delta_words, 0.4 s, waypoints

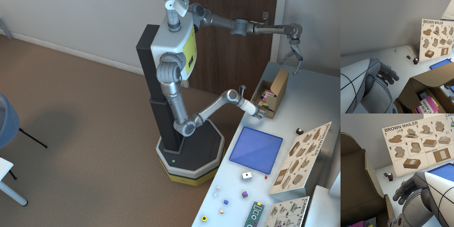R 307 1720 1268, 64 69 34, 45 2 -89, 39, tips 14 24 134, 25 79 135, 7 79 135, -12 79 131. L 495 1599 1482, -60 71 -36, -70 -26 66, 85, tips 10 0 134, 25 -101 135, 7 -101 135, -11 -102 131. Base. Camera 2587, -12 79 60, 99 15 0

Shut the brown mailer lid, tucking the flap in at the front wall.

R down 13 away 2 tipnear 1 open 19t497482502i500500500m500500500r500500500 L left 7 up 21 near 2 tipaway 17 cw 3 tipright 4 open 19t498509500i500491500m500490500r500490500 B500500500
